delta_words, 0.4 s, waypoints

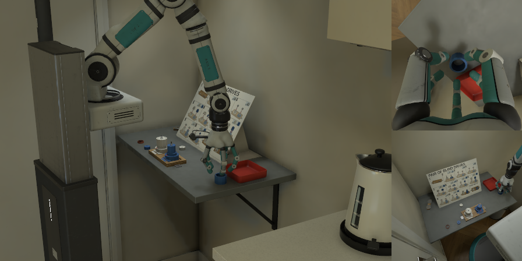R 81 733 1806, 0 100 0, 87 0 50, 60, tips 0 -38 146, 36 -12 147, 22 31 147, -22 31 146, -36 -12 146. Base. Camera 792, 0 31 95, 100 1 0

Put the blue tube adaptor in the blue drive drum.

R left 1 down 15 away 1 open 1t500500500i500500500m500500500r500500500l499500500 B500500500
